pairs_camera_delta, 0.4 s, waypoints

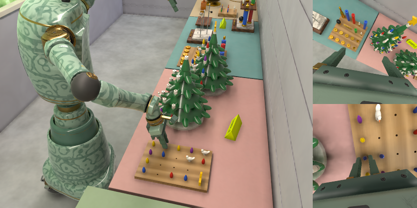R 37 166 1231, 31 79 52, -17 59 -79, 22. L 103 -535 1579, 50 70 50, 0 58 -81, 110. Base. Camera 901, -1 -81 -59

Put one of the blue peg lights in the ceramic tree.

R: position x=-1 y=+9 z=+6 rotation rx=+0.0 ry=+0.0 rz=-0.1 grip=-8 | L: position x=+0 y=+0 z=+0
